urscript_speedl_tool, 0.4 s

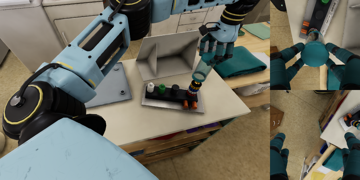R 475 109 131, 0 100 0, -69 0 72, 112, tips 19 -66 131, 19 66 131, -19 66 131, -19 -66 131. L 285 315 404, 0 100 0, -19 0 98, 39, tips 19 27 130, 19 -28 131, -19 -29 131, -19 29 131. Base. Head 46 52. Camera 598, 0 79 61, 100 0 0

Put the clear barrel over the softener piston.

speedl(in_tool([-0.001, -0.001, 0.001, 0.00, 0.00, 0.00]), a=5) # right
rq_move(0) # right
set_thumb([0.000, 0.000, 0.000]) # right
set_index([0.000, 0.000, 0.000]) # right
set_middle([0.000, 0.000, 0.000]) # right
set_ring([0.000, 0.000, 0.000]) # right
speedl(in_tool([0.000, -0.007, 0.072, 0.01, 0.00, 0.00]), a=5) # left
rq_move(200) # left
set_thumb([0.000, 0.000, 0.000]) # left
set_index([0.000, 0.000, 0.000]) # left
set_middle([0.000, 0.000, 0.000]) # left
set_ring([0.000, 0.000, 0.000]) # left
set_base([0.000, 0.000, 0.000])
set_head([0.00, 0.00])
